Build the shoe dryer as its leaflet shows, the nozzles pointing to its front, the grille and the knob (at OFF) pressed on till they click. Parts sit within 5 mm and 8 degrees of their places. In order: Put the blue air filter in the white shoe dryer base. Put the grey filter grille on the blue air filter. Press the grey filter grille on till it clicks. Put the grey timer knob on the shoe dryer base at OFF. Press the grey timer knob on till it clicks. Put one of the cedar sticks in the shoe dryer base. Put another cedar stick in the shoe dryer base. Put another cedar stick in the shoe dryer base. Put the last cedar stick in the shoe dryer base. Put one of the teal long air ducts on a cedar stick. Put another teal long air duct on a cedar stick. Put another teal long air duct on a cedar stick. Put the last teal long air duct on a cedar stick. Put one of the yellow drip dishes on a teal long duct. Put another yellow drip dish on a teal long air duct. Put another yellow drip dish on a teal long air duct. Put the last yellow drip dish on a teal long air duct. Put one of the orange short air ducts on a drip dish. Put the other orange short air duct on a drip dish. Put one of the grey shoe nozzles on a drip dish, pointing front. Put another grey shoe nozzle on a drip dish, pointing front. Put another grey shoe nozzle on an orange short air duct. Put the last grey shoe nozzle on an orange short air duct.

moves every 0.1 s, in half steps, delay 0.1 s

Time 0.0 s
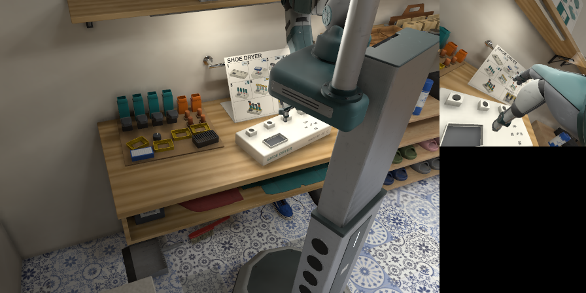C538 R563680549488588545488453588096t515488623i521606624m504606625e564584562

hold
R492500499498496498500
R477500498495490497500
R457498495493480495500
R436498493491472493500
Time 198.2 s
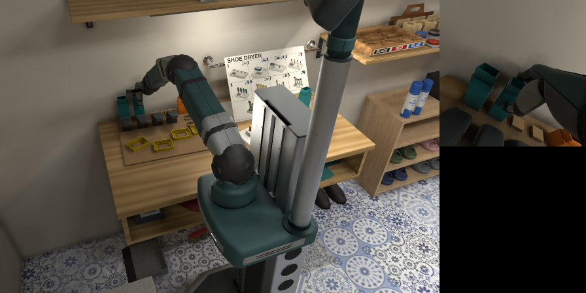C538 R409710602472595513473480594031t515524624i523570625m506570625e472622504

R502424498
R504414487
R505418469500498500500
R507444436502494500500
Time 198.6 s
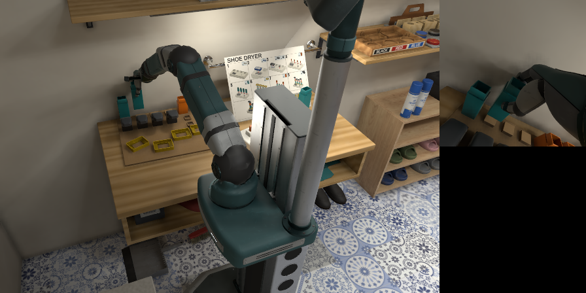C538 R410691599472595513473479594030t515524624i523570625m506570625e475610498

R509474409502492498500
R510490395500492498500
R510494393500492498500
R510494393500490498500
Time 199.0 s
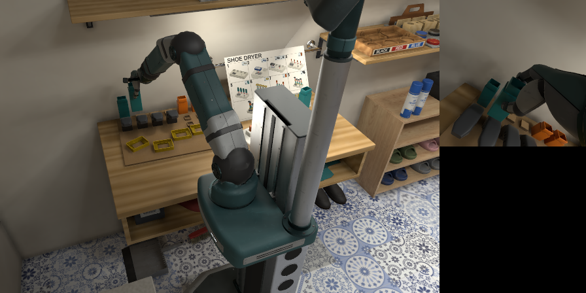C538 R412687579472595513467478592030t515524624i523570625m506570625e479596485

R508494393500490498500
R508494393498490498500t502529490
R510494393498490500500
R510492393498490500500
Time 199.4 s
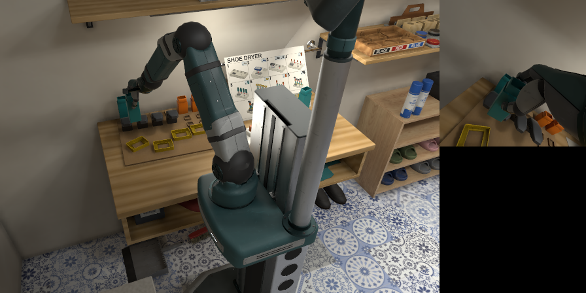C538 R414686559472595511461478590030t515524624i523570625m506570625e483588476

R507492391498488500500
R507494391498488500500
R508494393498488500500
R506494397498488500500
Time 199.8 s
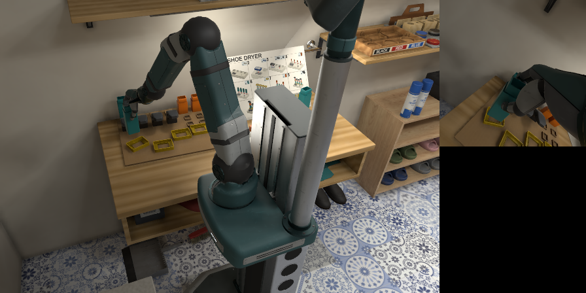C538 R417684533470595508454478586030t515524624i523570625m506570625e490579460

R506494406498488500500
R505496426498490500500
R502498451498494500500
R498500474
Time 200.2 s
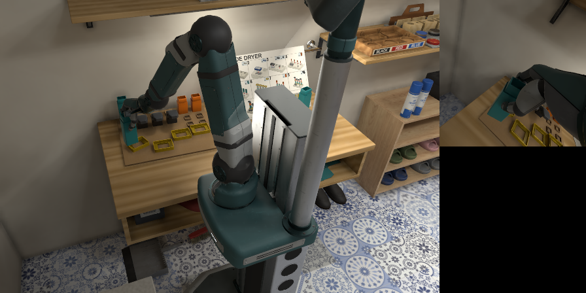C538 R419683519469595506449478583030t515524624i523570625m506570625e495576452

hold
hold
hold
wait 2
B499500500
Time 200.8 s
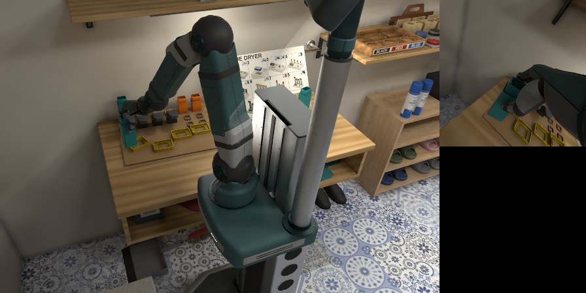C538 R418683517469595505448479583030t515524624i523570625m506570625e496576451

B494500500
B486500500
B478500500
B471500500
